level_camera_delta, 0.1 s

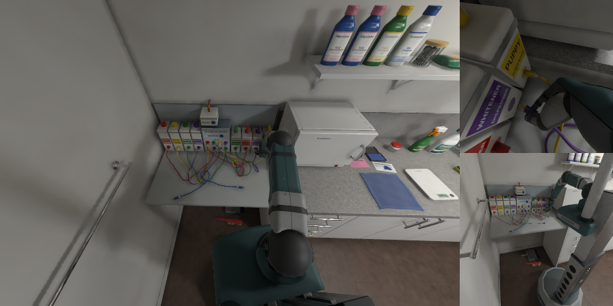R 203 887 758, -51 66 55, 76 65 -7, 2, tips 19 35 124, 16 59 125, 7 45 63. Base. Head -10 49. Camera 1790, 0 76 65, 100 0 0

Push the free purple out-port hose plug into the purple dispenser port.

R502504508501500500498t501528488i505472486m500500501 B500500500
